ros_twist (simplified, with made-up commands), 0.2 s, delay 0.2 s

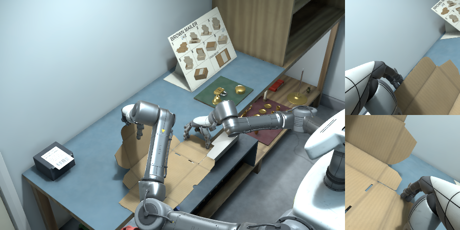R 681 -201 18, 2 14 -99, 100 1 2, 89, tips 10 -2 133, 26 104 136, 8 102 134, -11 43 70. L 799 46 211, 17 -6 -98, -91 37 -18, 74, tips 11 -5 134, 25 -95 136, 7 -97 135, -11 -43 72. Base. Camera -103 887 1289, 49 -59 -64, -78 -63 -2

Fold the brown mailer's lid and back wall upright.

right_twist: {linear: {x: 0.000, y: 0.000, z: 0.000}, angular: {x: 0.00, y: 0.00, z: 0.00}}
right_gripper: {position: 0.088}
right_thumb: {thumb_x: 0.000, thumb_y: 0.000, thumb_z: 0.000}
right_index: {index_x: 0.000, index_y: 0.000, index_z: 0.000}
right_middle: {middle_x: 0.000, middle_y: 0.000, middle_z: 0.000}
right_ring: {ring_x: 0.000, ring_y: 0.000, ring_z: 0.000}
left_twist: {linear: {x: -0.159, y: 0.021, z: 0.034}, angular: {x: 0.15, y: 0.16, z: -0.63}}
left_gripper: {position: 0.073}
left_thumb: {thumb_x: 0.000, thumb_y: 0.000, thumb_z: 0.000}
left_index: {index_x: 0.000, index_y: 0.000, index_z: 0.000}
left_middle: {middle_x: 0.000, middle_y: 0.000, middle_z: 0.000}
left_ring: {ring_x: 0.000, ring_y: 0.000, ring_z: 0.000}
cmd_vel: {linear: {x: 0.000, y: 0.000}, angular: {z: 0.00}}
